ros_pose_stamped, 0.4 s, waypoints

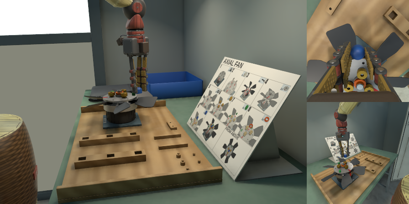R 591 48 170, 0 0 -100, -79 -61 0, 27. Base. Camera 416 -909 387, 23 93 -28, 97 -24 -3
pose: {position: {x: 0.5910, y: 0.0483, z: 0.1703}, orientation: {x: 0.898, y: -0.440, z: 0.001, w: 0.001}}
gripper: {position: 0.0271}
base: {forward: 0.0000, left: 0.0000, turn_left: 0.000}

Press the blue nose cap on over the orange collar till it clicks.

pose: {position: {x: 0.5344, y: 0.1182, z: 0.1923}, orientation: {x: 0.898, y: -0.441, z: -0.004, w: -0.001}}
gripper: {position: 0.0187}
